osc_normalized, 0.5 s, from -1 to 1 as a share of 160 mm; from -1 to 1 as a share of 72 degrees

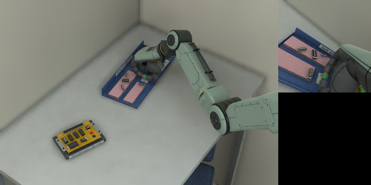R 736 -253 13, 2 0 -100, 100 6 2, 7, tips 22 37 128, 24 73 130, 8 52 88, -13 48 78. Base. Camera -57 782 1193, 45 -56 -69, -78 -63 1

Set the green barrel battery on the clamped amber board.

[0.000, 0.000, 0.000, 0.000, 0.000, 0.000, 0.96, 0.000, 0.011, 0.001, -0.001, -0.015, 0.003, 0.001, 0.001, -0.030, 0.000, 0.004, -0.026, 0.000, 0.000, 0.000]
